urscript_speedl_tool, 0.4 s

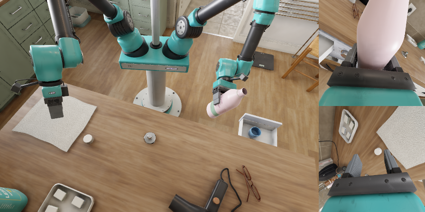R -379 546 309, -6 82 -57, -49 47 73, 58. L 287 650 404, -17 20 -97, -94 -34 9, 62. Camera 913, 0 86 52, 100 0 0

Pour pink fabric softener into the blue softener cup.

speedl(in_tool([0.000, 0.000, 0.000, 0.00, 0.00, 0.00]), a=5) # right
rq_move(97) # right
speedl(in_tool([-0.101, -0.207, 0.000, 0.26, -0.01, -0.19]), a=5) # left
rq_move(113) # left
